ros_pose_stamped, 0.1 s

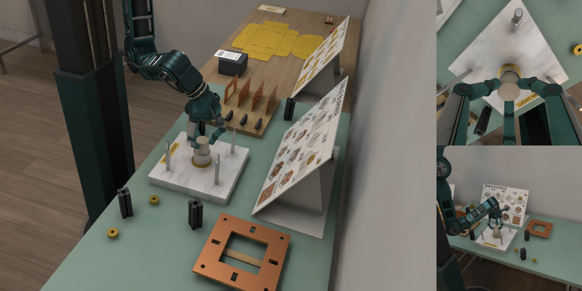R 335 -136 115, 1 1 -100, -94 -34 -1, 35, tips 0 -26 152, 22 13 152, -23 13 152. Base. Camera 626 -935 768, -23 75 -62, 94 33 5
pose: {position: {x: 0.3352, y: -0.1360, z: 0.1146}, orientation: {x: -0.818, y: 0.575, z: -0.003, w: 0.006}}
gripper: {position: 0.0353}
thumb: {thumb_x: 0.0000, thumb_y: -0.0258, thumb_z: 0.1522}
index: {index_x: 0.0218, index_y: 0.0126, index_z: 0.1522}
middle: {middle_x: -0.0233, middle_y: 0.0135, middle_z: 0.1519}
base: {forward: 0.0000, left: 0.0000, turn_left: 0.000}

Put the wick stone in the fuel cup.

pose: {position: {x: 0.3352, y: -0.1360, z: 0.1095}, orientation: {x: -0.818, y: 0.575, z: -0.003, w: 0.006}}
gripper: {position: 0.0201}
thumb: {thumb_x: 0.0000, thumb_y: -0.0145, thumb_z: 0.1480}
index: {index_x: 0.0088, index_y: 0.0036, index_z: 0.1461}
middle: {middle_x: -0.0102, middle_y: 0.0044, middle_z: 0.1459}
